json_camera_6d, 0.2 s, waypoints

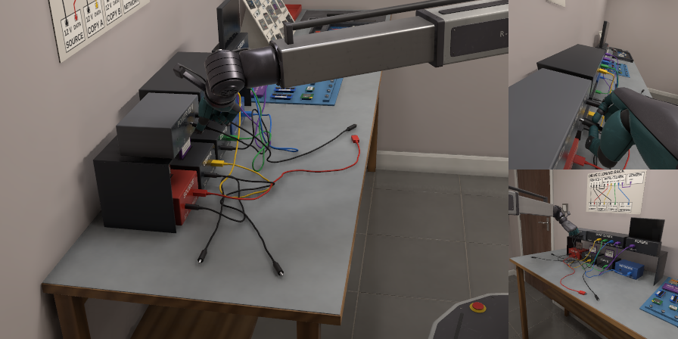R -117 -89 1484, -41 74 53, 31 -43 85, 0, tips 14 37 105, 19 56 103, 7 32 70, -8 29 63, -17 31 56. Base. Camera 777, -4 -89 -46
{"arm": {"position": [-0.117, -0.089, 1.484], "rotation": [-0.857, -0.513, 0.055, 0.312, -0.430, 0.847], "gripper": 0.000, "thumb": [0.014, 0.037, 0.105], "index": [0.019, 0.056, 0.103], "middle": [0.007, 0.032, 0.070], "ring": [-0.008, 0.029, 0.063], "little": [-0.017, 0.031, 0.056]}, "base": [0.000, 0.000, 0.000]}

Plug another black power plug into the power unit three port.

{"arm": {"position": [-0.119, -0.094, 1.481], "rotation": [-0.856, -0.514, 0.054, 0.312, -0.431, 0.847], "gripper": 0.000, "thumb": [0.020, 0.057, 0.090], "index": [0.024, 0.039, 0.090], "middle": [0.007, 0.032, 0.070], "ring": [-0.009, 0.029, 0.062], "little": [-0.016, 0.031, 0.057]}, "base": [0.000, 0.000, 0.000]}
